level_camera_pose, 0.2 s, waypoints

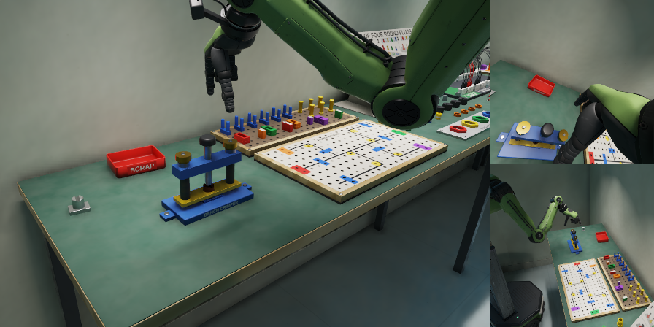R -43 193 701, 0 100 0, -36 0 93, 72, tips 15 -12 123, 15 105 124, 6 44 74, -10 40 66. Base. Camera 1174, 1 42 91, 100 -2 0
R489548425500600500464500593072t500500500i500500500m500500500r500500500 B500500500

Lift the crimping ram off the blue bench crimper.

R489549425500600500464500593063t500508501i500487501
